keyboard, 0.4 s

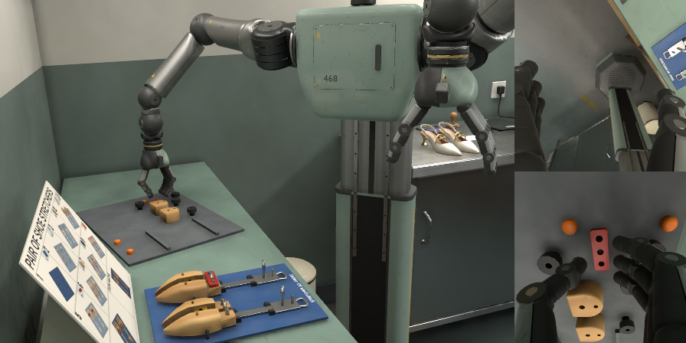R -354 527 1577, -1 100 -1, 82 1 57, 29, tips 0 -24 145, 23 22 147, 0 22 147, -23 22 146. L 287 222 781, 0 100 0, -89 0 45, 126, tips 0 76 145, 23 -74 147, 0 -74 147, -23 -74 147. Base. Camera 1429, -1 29 96, 100 4 0

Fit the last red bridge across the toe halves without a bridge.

R> f17 s1
